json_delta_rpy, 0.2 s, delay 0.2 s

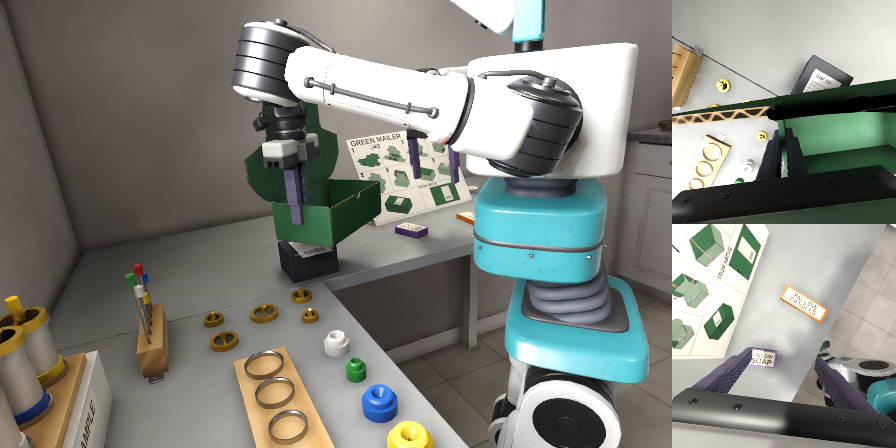R 314 -352 173, -5 -14 -99, -93 36 0, 114. L 484 89 183, 0 0 -100, -5 -100 0, 8. Base. Camera 16 780 441, 46 -83 -32, -88 -46 -9

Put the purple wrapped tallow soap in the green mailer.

{"right": {"position": {"x": 23.1, "y": 7.6, "z": -29.9}}, "left": {"grip": 0.00}}
